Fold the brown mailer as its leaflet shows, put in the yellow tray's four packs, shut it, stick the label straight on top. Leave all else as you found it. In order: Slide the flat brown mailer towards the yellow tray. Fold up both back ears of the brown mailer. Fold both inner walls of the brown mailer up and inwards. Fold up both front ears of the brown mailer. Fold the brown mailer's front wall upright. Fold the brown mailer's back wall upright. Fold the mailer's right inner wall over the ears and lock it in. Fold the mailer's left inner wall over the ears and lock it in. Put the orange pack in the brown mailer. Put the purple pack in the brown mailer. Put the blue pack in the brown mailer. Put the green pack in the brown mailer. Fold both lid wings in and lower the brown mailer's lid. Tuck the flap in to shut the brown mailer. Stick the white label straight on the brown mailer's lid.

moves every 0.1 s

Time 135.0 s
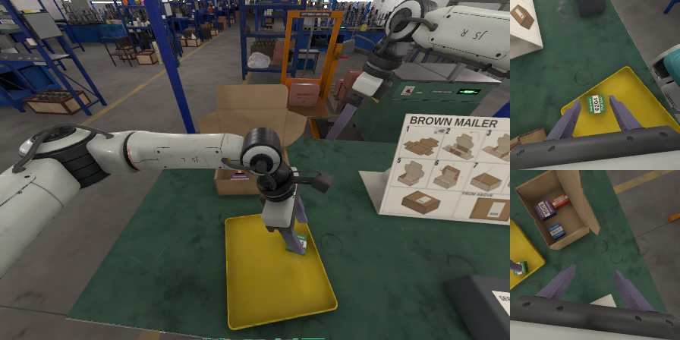C546 R564574361485598512561499580092e601515283 L529605291539591488470500405069e428545297 E500546

L500500500500500500500
L500502500
L500511500
L500521501500499500500
L500524501
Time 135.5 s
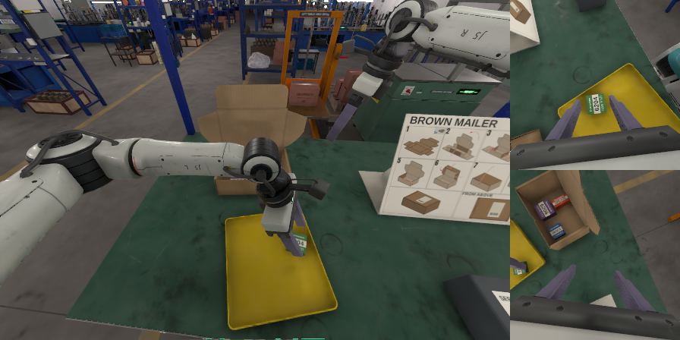C546 R564574361485598512561500580092e601515283 L529611291539591488470500404069e428548297 E500546

L500522500500500500497
L500516500
L500511500
L500506500500500500497
hold
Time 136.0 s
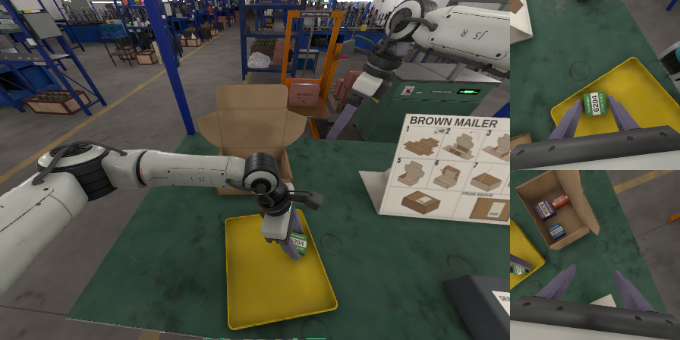C546 R564574361485598512561500580092e601515283 L529618291539591488470500405063e428552296 E500546

L500500500500500500497
hold
L500500500500500500497
hold
L500500500500500500497
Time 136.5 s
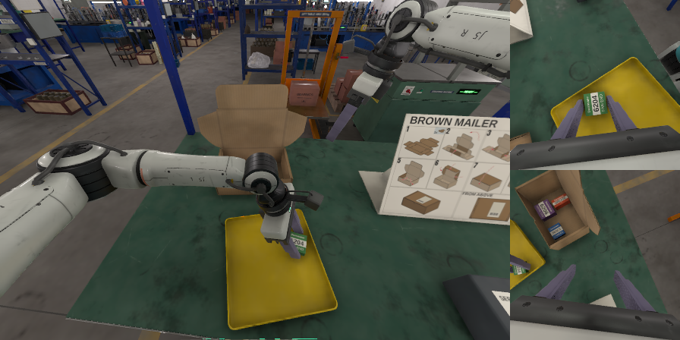C546 R564574361485598512561500580092e601515283 L529618291539591488470500405054e428552296 E500546

hold
L500499500500500500497
hold
L500500500500500500497
hold
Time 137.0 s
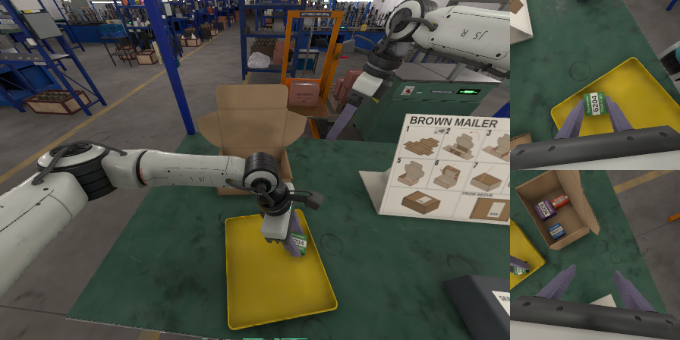C546 R564574361485598512561500580092e601515283 L529618291539591488470500405049e428552296 E500546

L500500500500500500497
hold
hold
L500499500
L500494500
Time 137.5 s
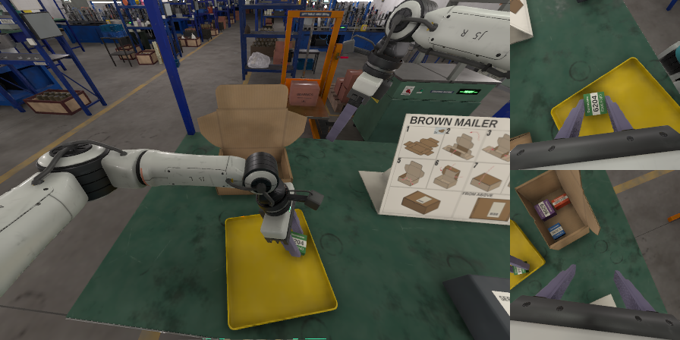C546 R564574361485598512561500580092e601515283 L529617291539591488470500405049e428552296 E500546

L500486500
L500476500e500483503
L500470500
L500479500
hold
